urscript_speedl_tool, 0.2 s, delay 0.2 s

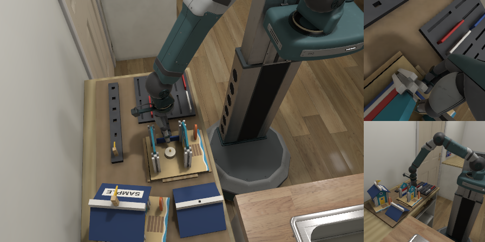R -46 820 485, 22 81 -55, -16 58 80, 23, tips 15 28 124, 21 66 126, 4 66 126. Base. Camera 1741, 0 83 56, 100 -1 0

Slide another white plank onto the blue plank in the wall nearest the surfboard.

speedl(in_tool([-0.021, -0.116, -0.161, 0.00, -0.01, -0.02]), a=5)
rq_move(194)
set_thumb([0.000, 0.000, 0.000])
set_index([0.000, 0.000, 0.000])
set_middle([0.000, 0.000, 0.000])
set_base([0.000, 0.000, 0.00])
